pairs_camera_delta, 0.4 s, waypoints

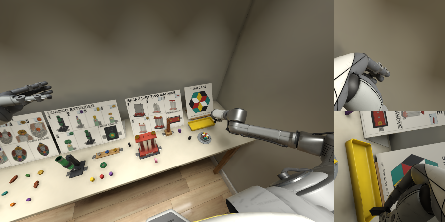R 371 66 843, 34 36 87, -76 -43 48, 1, tips 17 38 134, 17 63 135, 7 48 68, -11 46 60. L -440 -75 401, 72 -46 52, 69 39 -61, 104, tips 9 10 133, 25 -112 135, 7 -113 135, -11 -113 131. Base. Camera 730, 0 -74 -67

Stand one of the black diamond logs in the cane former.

R: position x=-73 y=+44 z=-47 rotation rx=-0.3 ry=-12.8 rz=-11.4 grip=-1 thumb thumb_x=+1 thumb_y=+10 thumb_z=-3 index index_x=+2 index_y=-9 index_z=-3 middle middle_x=+0 middle_y=+0 middle_z=-1 ring ring_x=+0 ring_y=-1 ring_z=+0 | L: position x=+0 y=+0 z=+0 | base forward=+0 left=+0 turn_left=+0.0
